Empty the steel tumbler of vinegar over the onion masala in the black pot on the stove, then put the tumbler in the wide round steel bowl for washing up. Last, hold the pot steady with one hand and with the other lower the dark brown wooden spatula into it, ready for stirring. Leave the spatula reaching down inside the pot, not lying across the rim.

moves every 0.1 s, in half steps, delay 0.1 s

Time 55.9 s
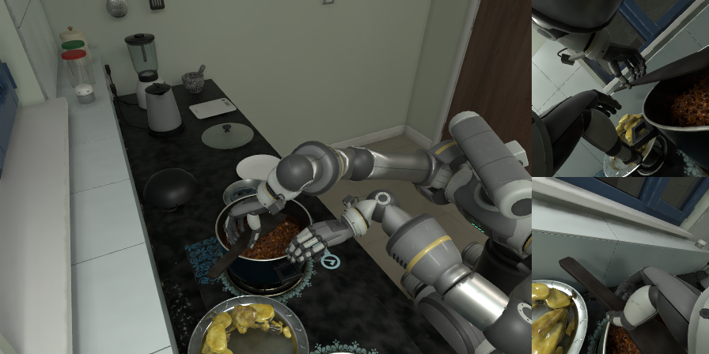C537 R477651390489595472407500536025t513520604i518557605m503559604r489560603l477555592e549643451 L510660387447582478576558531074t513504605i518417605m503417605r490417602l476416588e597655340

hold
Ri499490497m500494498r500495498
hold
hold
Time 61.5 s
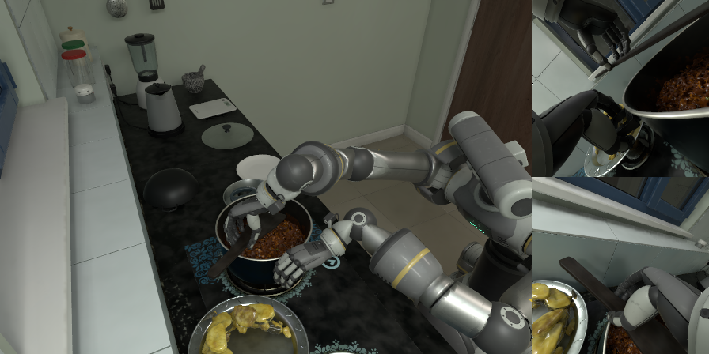C537 R477651389489595472407500535025t513520604i518557605m503559605r489560603l476555592e549643451 L501674384456588482581547534035t513482604i517435605m503435605r490441602l477439592e594661343

hold
hold
hold
hold
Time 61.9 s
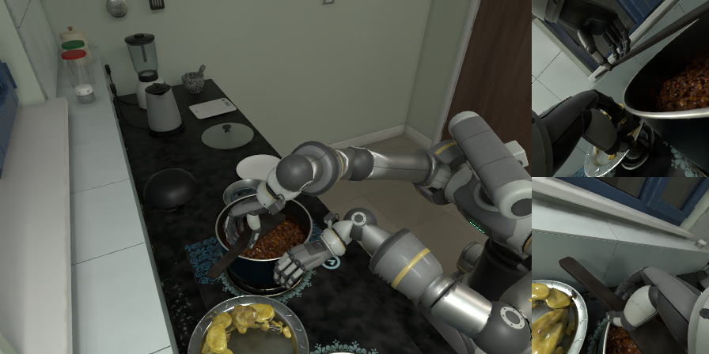C537 R477651389489595472407500535025t513520604i518557605m503559605r489560603l476555592e549643451 L501674384456588482581547534035t513482604i517435605m503435605r490441602l477439592e594661343

hold
hold
hold
hold
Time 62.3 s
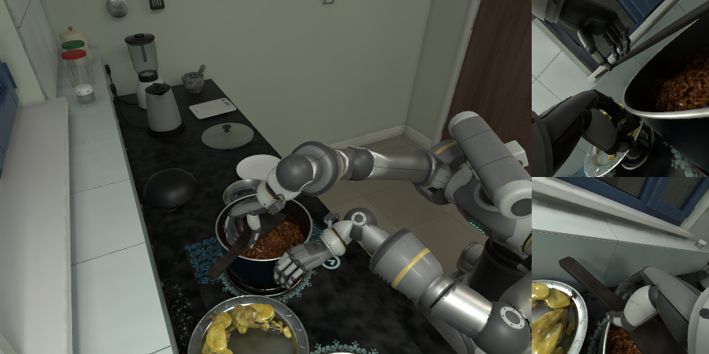C537 R477651389489595472407500535025t513520604i518557605m503559605r489560603l476555592e549643451 L501674384456588482581547534035t513482604i517435605m503435605r490441602l477439592e594661343

hold
hold
hold
hold
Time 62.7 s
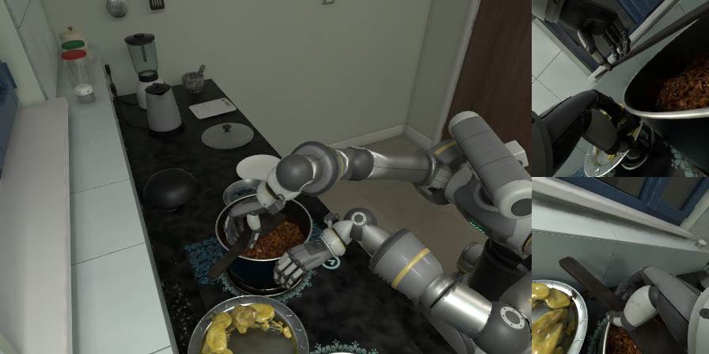C537 R477651389489595472407500535025t513520604i518557605m503559605r489560603l476555592e549643451 L501674384456588482581547534035t513482604i517435605m503435605r490441602l477439592e594661343

hold
hold
hold
hold
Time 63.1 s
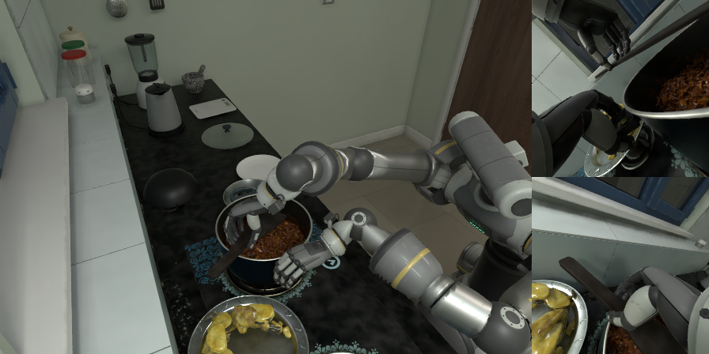C537 R477651389489595472407500535025t513520604i518557605m503559605r489560603l476555592e549643451 L501674384456588482581547534035t513482604i517435605m503435605r490441602l477439592e594661343

hold
hold
hold
hold
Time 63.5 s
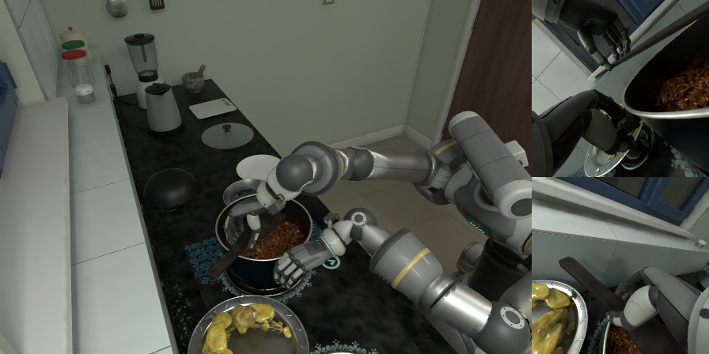C537 R477651389489595472407500535025t513520604i518557605m503559605r489560603l476555592e549643451 L501674384456588482581547534035t513482604i517435605m503435605r490441602l477439592e594661343

hold
hold
hold
hold
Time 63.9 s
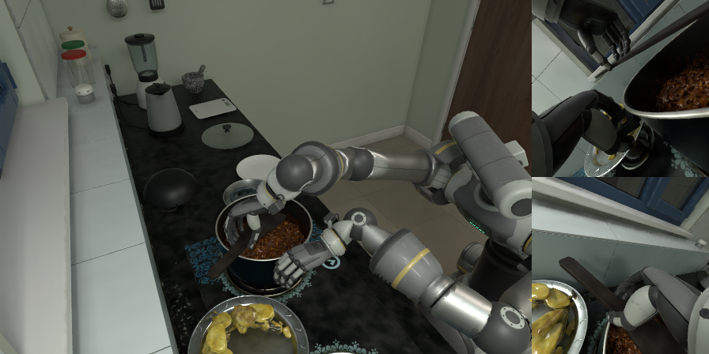C537 R477651389489595472407500535025t513520604i518557605m503559605r489560603l476555592e549643451 L501674384456588482581547534035t513482604i517435605m503435605r490441602l477439592e594661343

hold
hold
hold
Lt499488498i500511498
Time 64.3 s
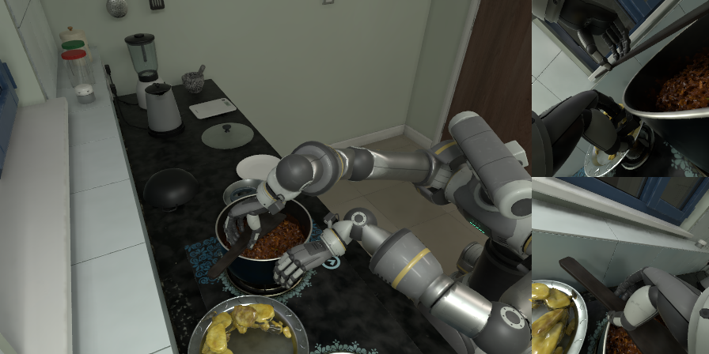C537 R477651389489595472407500535025t513520604i518557605m503559605r489560603l476555592e549643451 L501674384456588482581547534035t513482604i517435605m503435605r490441602l477439592e594661343

Rt501521493i499490497
hold
hold
hold
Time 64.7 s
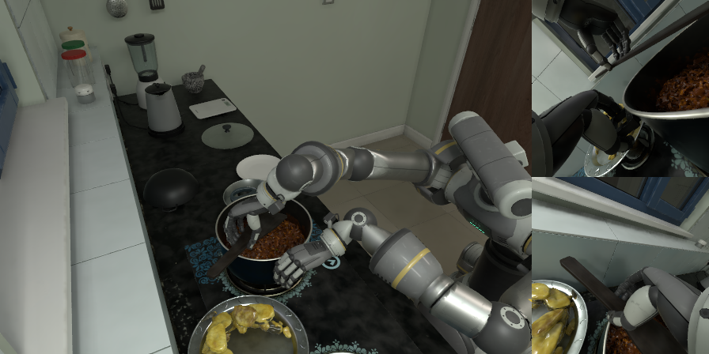C537 R477651389489595472407500535025t513520604i517557605m503559605r489560603l476555592e549643451 L501674384456588482581547534035t513482604i518435605m503435605r490441602l477439592e594661343

hold
hold
hold
hold
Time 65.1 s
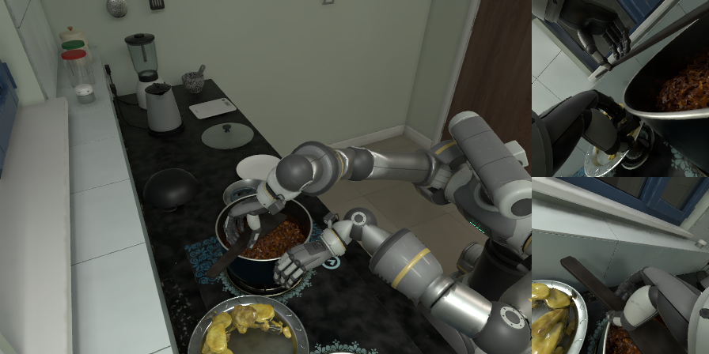C537 R477651389489595472407500535025t513520604i517557605m503559605r489560603l476555592e549643451 L501674384456588482581547534035t513482604i518435605m503435605r490441602l477439592e594661343

hold
hold
Rt499521494
hold
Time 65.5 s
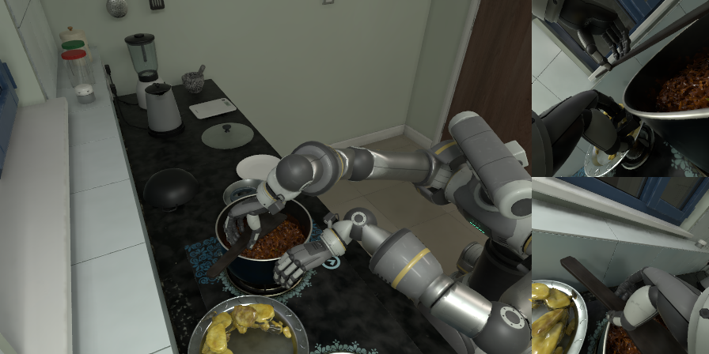C537 R477651389489595472407500535025t513520604i517557605m503559605r489560603l476555592e549643451 L501674384456588482581547534035t513482604i518435605m503435605r490441602l477439592e594661343

hold
hold
hold
hold
